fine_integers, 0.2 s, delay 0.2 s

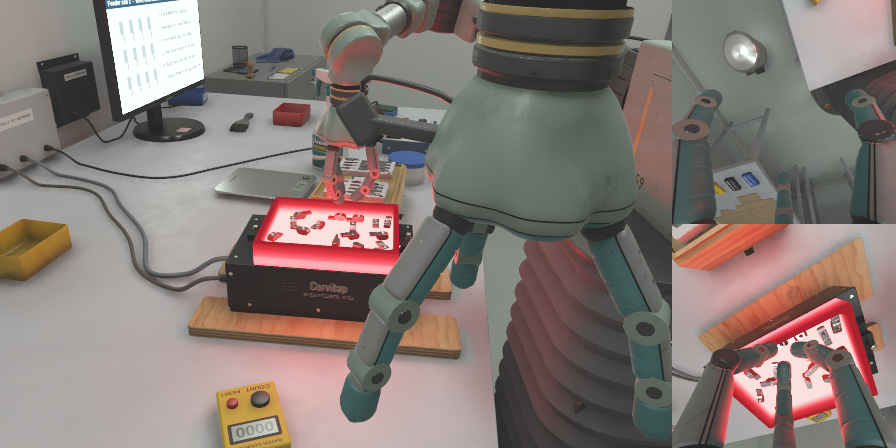R 495 -192 169, 0 0 -100, -46 89 -1, 18, tips 0 -17 146, 15 9 147, -14 9 147. L 399 390 326, 0 0 -100, 0 -100 0, 142, tips 0 82 147, 71 -41 147, -71 -41 147. Base. Camera 477 626 517, 4 -89 -45, -100 -5 2
49476,-19206,16933,-7507,30475,-77,1787,0,-1703,14622,1453,877,14652,-1448,853,14683,39868,38979,32626,-31414,-11,27,14210,0,8200,14657,7109,-4105,14653,-7110,-4103,14653,0,0,0

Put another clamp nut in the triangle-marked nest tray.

50212,-10188,16611,-11820,29120,2,1804,0,-1712,14622,1459,891,14649,-1454,866,14680,39867,39037,32603,-31414,-11,32,14210,0,8202,14656,7109,-4105,14653,-7110,-4104,14653,4,6,-2
